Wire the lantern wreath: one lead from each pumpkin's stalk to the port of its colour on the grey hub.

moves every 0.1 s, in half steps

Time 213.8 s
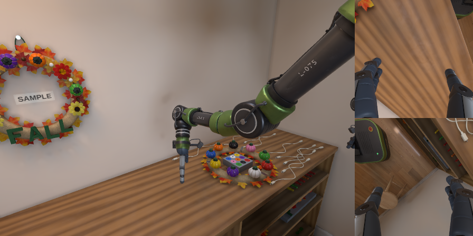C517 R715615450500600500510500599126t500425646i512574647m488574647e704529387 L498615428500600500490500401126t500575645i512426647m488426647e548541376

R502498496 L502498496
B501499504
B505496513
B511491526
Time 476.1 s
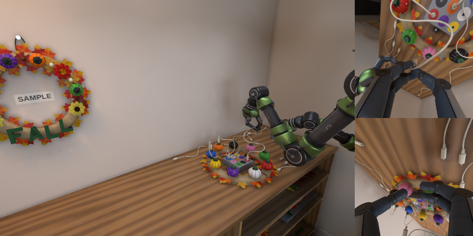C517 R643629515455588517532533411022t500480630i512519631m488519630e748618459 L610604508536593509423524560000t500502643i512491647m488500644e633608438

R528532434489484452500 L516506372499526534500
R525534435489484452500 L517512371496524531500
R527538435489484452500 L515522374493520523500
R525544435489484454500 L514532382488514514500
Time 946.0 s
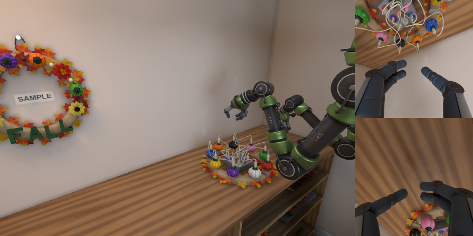C517 R666624542500600503515503401022t500480629i512519630m488519631e711616464 L571579496493579561401488504030t500524645i512477647m488477646e613610421

hold
L502498496
hold
hold
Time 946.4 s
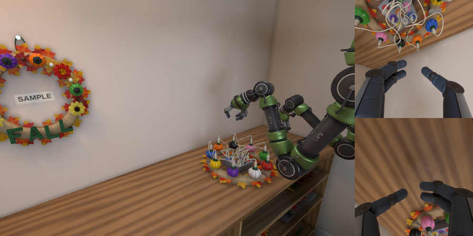C517 R666623542500600503515503401022t500480629i512519630m488519631e711616464 L571579496493579561401488504030t500524645i512477647m488477646e613610421

hold
hold
hold
hold
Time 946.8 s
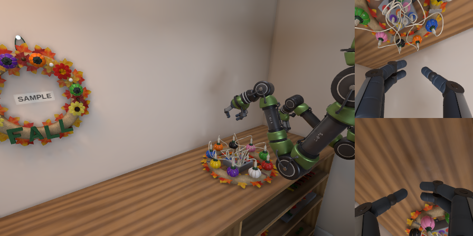C517 R666624542500600503515503401022t500480629i512519630m488519631e711616464 L571579496493579561401488504030t500524645i512477647m488477646e613610421

done
